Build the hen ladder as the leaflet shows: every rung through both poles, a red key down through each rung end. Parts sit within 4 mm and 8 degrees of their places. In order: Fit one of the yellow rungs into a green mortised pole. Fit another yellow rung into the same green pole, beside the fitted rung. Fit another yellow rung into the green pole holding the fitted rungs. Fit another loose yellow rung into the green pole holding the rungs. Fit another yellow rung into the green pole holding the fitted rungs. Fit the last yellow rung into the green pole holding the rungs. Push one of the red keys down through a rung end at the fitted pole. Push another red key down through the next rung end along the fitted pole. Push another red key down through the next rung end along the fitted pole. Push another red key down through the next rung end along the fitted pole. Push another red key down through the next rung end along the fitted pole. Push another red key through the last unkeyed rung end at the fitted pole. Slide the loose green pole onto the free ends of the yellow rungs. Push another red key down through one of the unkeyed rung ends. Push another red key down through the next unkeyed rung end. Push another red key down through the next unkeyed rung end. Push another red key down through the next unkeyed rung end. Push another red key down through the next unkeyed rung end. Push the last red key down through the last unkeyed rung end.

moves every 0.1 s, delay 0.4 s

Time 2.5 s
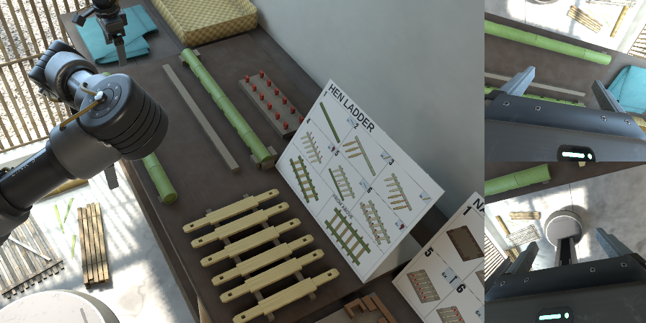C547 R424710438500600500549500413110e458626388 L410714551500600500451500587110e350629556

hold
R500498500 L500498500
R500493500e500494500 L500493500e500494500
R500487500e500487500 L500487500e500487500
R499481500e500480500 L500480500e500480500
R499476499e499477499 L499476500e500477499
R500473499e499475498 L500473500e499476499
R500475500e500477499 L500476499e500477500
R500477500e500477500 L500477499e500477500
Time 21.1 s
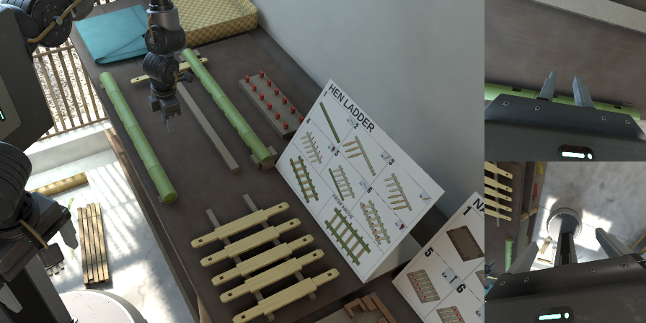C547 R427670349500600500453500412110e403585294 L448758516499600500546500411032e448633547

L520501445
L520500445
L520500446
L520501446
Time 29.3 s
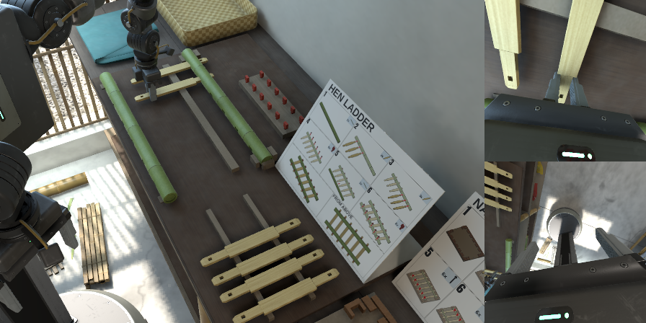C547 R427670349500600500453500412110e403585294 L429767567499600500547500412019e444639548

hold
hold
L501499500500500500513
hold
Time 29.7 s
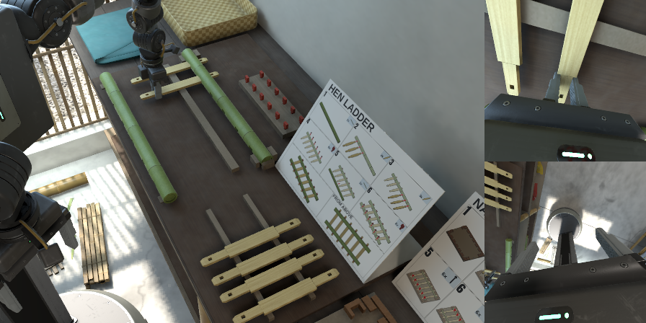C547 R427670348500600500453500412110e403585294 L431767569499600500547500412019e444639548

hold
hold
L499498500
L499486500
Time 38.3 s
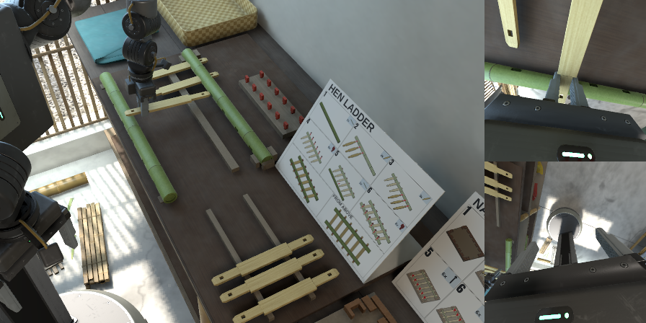C547 R426670349500600500453500412110e403585294 L424759538491599495546500411019e441629550

hold
hold
L505501502
L509502504
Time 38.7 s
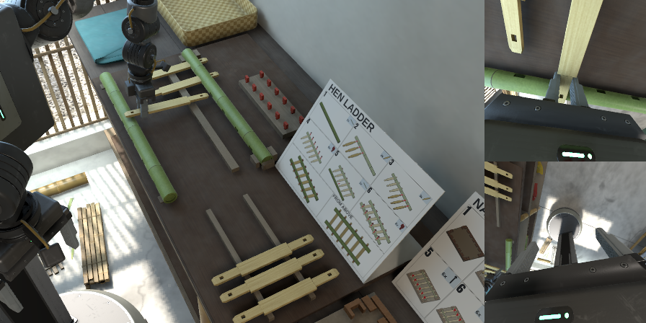C547 R427670349500600500453500412110e403585294 L424761540491599495546500411019e442630550

L511503506
L511504506501500499500
L511506505502500497500
L510508505502500496500
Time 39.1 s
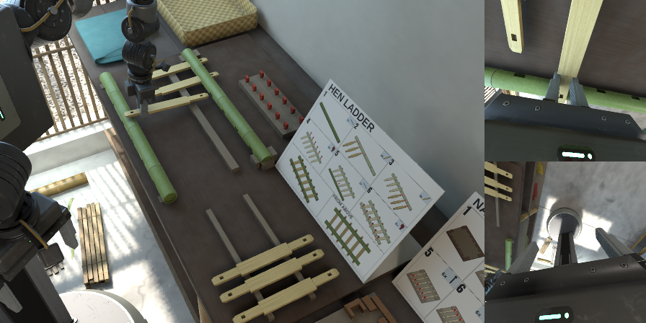C547 R427670349500600500453500412110e403585294 L425761540491599495546500411019e442630550

L510509505502500495500
L512509506503500495500
L516507508502500496500
L520504510
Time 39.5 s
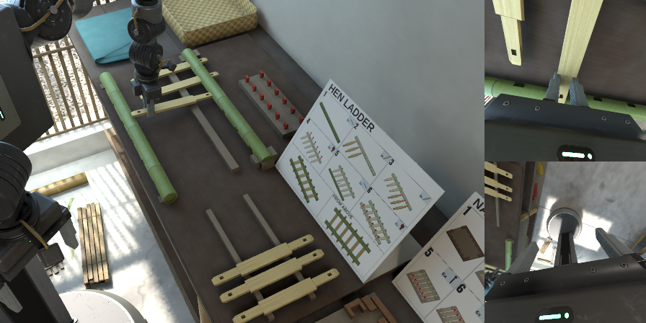C547 R427670349500600500453500412110e403585294 L429764542493600497546501411019e443632549

L522502511501500499500
L520500510
L512500506
hold
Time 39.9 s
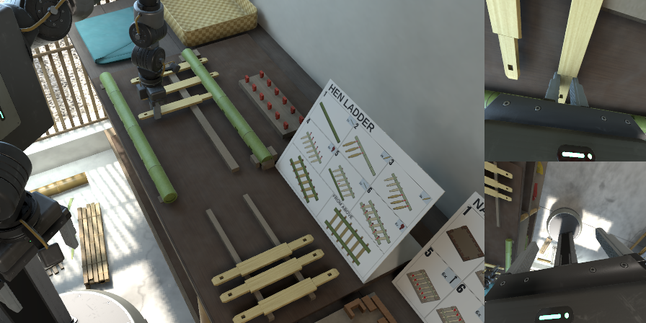C547 R427670349500600500453500412110e403585294 L435767545499600499546500411019e444635549

hold
hold
L500499500500500500513
hold
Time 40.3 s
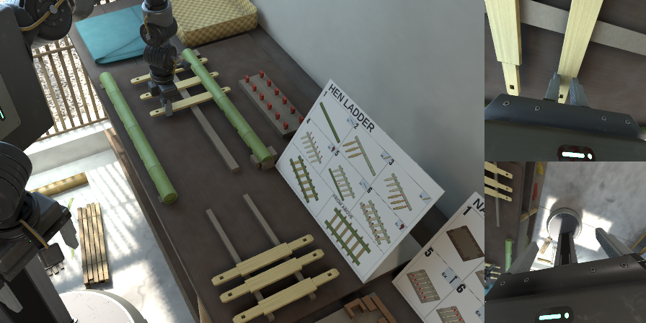C547 R427670349500600500453500412110e403585294 L441767549499600500546501411019e444635549

hold
L500500500
L500498500
L500486500
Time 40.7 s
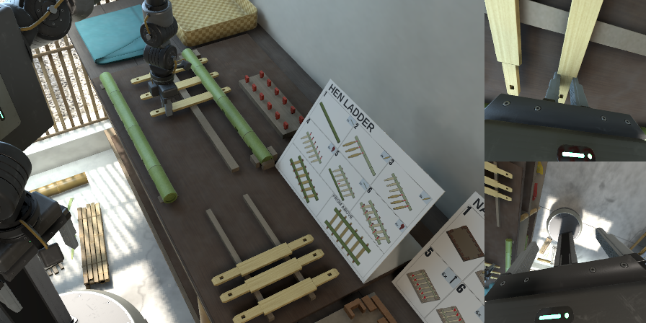C547 R427670349500600500453500412110e403585294 L441767549499600500546501411024e444634549

L500474498
L505475485
L510484469
L516493455
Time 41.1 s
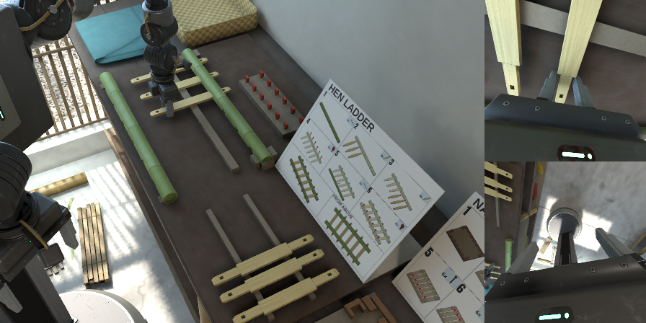C547 R427670349500600500453500412110e403585294 L442765549499600500546501411032e443632549

L519498449
L521501446
L520501447
L519501446
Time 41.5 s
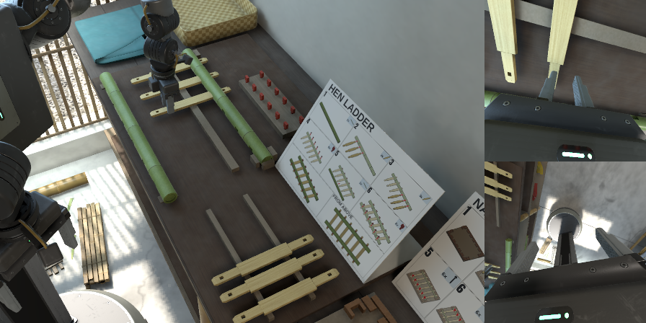C547 R426670348500600500453500412110e403585294 L445758538499600500546501411032e441626550

L519500446
L519500446
L520501446
L520501446
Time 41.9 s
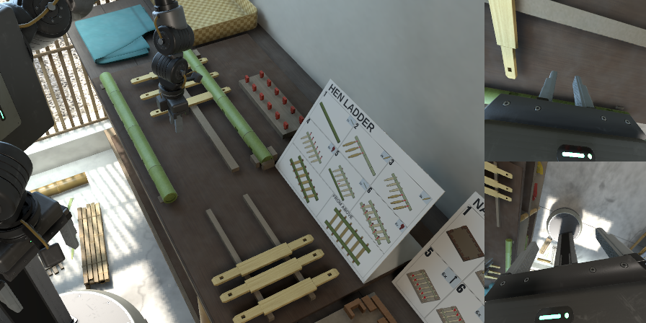C547 R427670349500600500453500412110e403585294 L454758516499600500546501411032e447634547

L520501446
L520501447
L519500447e534524461
L519500446
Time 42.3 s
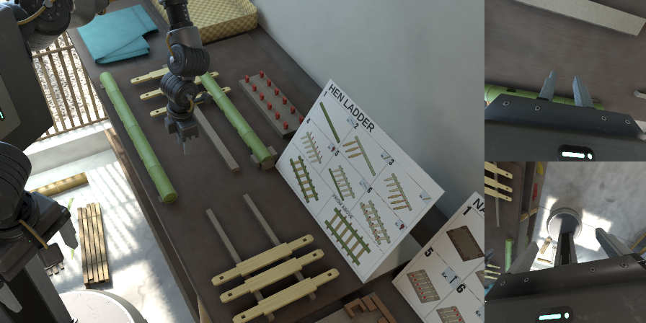C547 R427670349500600500453500412110e403585294 L462758494499600500546501411032e457645540

L520500446
L519500447
L519500447
L519500446
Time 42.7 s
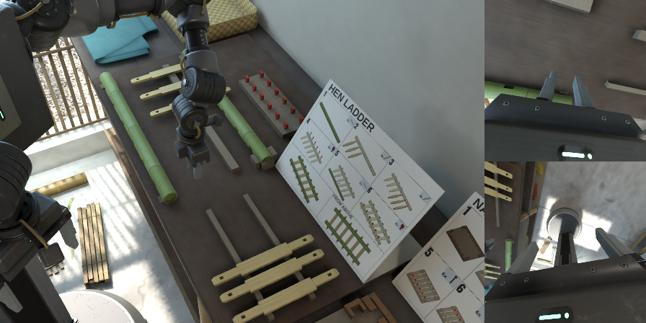C547 R427670349500600500453500412110e403585294 L471758472499600500546501411032e471656525

L519500446
L519500447
L520500446500500499500
L519500447
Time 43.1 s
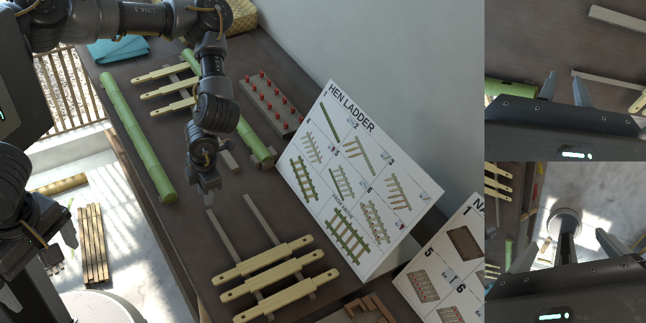C547 R427670349500600500453500412110e403585294 L478759453499600500546501411032e479661510

L519500446e511501446
L518500448e510495444
L518500450e508491446
L515500459
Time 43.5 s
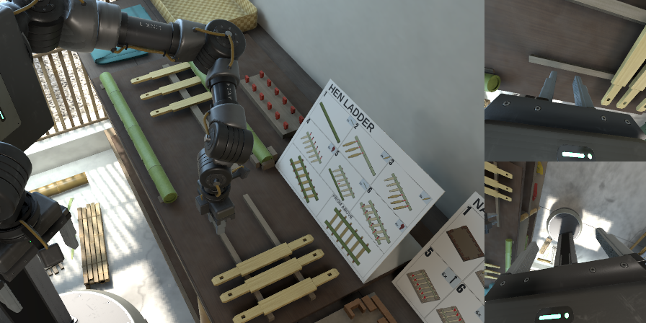C547 R427670348500600500453500412110e403585294 L487759428499600500546501411032e488667484

L511499470
L506499485
hold
L500500501
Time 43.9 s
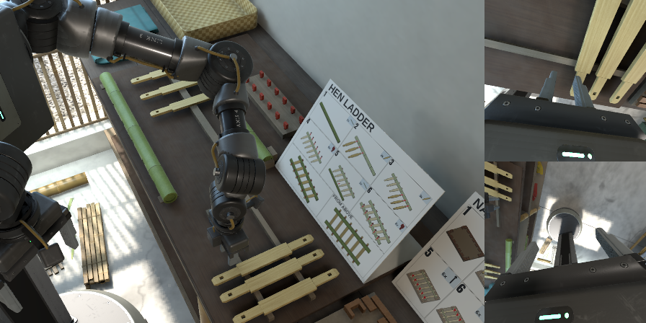C547 R427670348500600500453500412110e403585294 L494759408499600500546501411032e491664463

hold
L500502500
L500512500
L500522500
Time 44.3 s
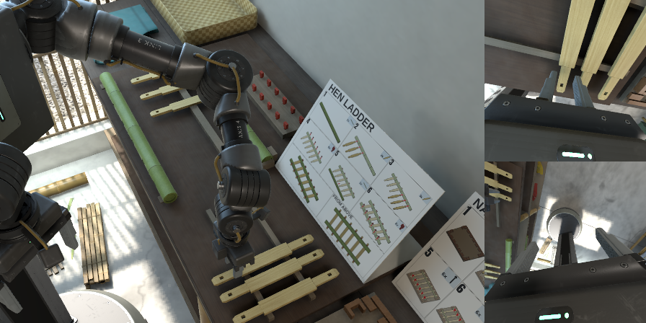C547 R427670349500600500453500412110e403585294 L496759405499600500546501411032e491664459

L500523500
L500517501
L500509501
hold
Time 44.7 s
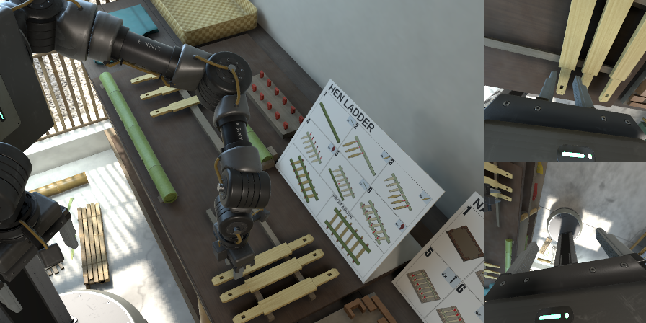C547 R427670348500600500453500412110e403585294 L496763404499600500546501411032e490667458

hold
L499499500500500500468
hold
hold
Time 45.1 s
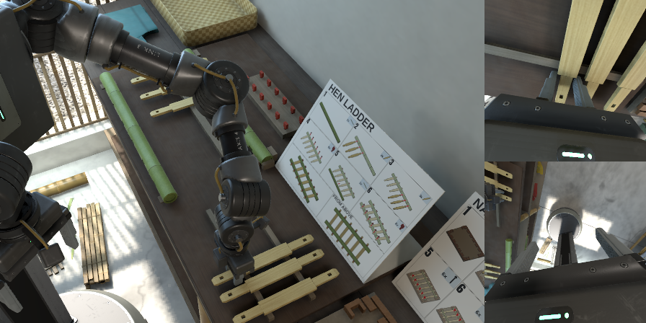C547 R427670348500600500453500412110e403585294 L496768405499600500546501411032e489669457

hold
hold
hold
L500498499
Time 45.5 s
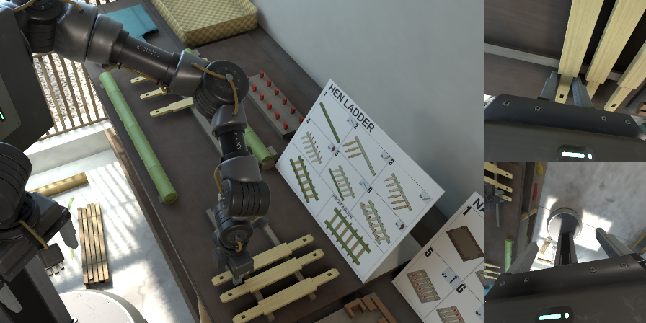C547 R427670348500600500453500412110e403585294 L496768405499600500546501411019e489669457

L500491499
L499483501
L495477512
L488477523
L481484538500500501500
